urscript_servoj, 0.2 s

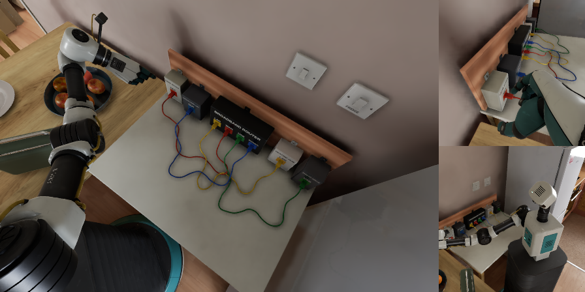R joints 55 7 41 -45 -106 149, 571 -454 159, 29 -51 -81, -87 -50 0, 40, tips 15 9 124, 15 84 125, 7 43 74, -10 40 66, -21 39 59. Torso joints 353. Base. Camera -53 -416 787, 34 -23 -91, -43 -90 7
servoj([0.9634, 0.1184, 0.7107, -0.7889, -1.8440, 2.5939])
rq_move(150)
set_thumb([0.015, 0.009, 0.124])
set_index([0.015, 0.084, 0.125])
set_middle([0.007, 0.043, 0.074])
set_ring([-0.010, 0.040, 0.066])
set_little([-0.021, 0.039, 0.059])
set_torso([0.353])
set_base([0.000, 0.000, 0.0000])

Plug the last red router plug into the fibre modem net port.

halt
